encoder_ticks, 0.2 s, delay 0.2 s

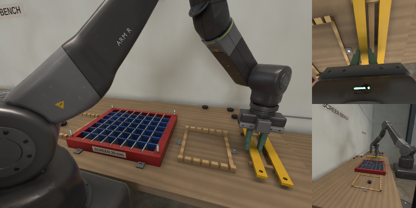R joints 45 54 74 0 52 -41, 419 -449 32, -1 0 -100, -5 -100 0, 24. Torso joints 495. Base. Camera -61 -279 345, 88 30 -36, 31 -95 -2
2556,2661,2895,2044,2638,1578,24,495,0,0,2048

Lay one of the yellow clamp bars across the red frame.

2538,2577,2925,2047,2690,1591,0,495,0,0,2048
